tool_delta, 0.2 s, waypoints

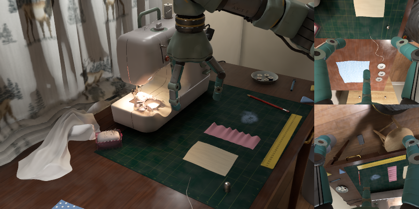R 540 373 753, 0 100 0, -99 0 -16, 142, tips 0 -82 147, 71 41 147, -71 41 147. L 60 354 679, 0 100 -1, 100 0 -7, 96, tips 0 61 147, 47 -27 147, -47 -27 147. Camera 1348, -2 49 87, 100 3 0

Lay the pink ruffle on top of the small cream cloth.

R502482500500500500500 L587559566500500528467t500487500i483510500m517510500
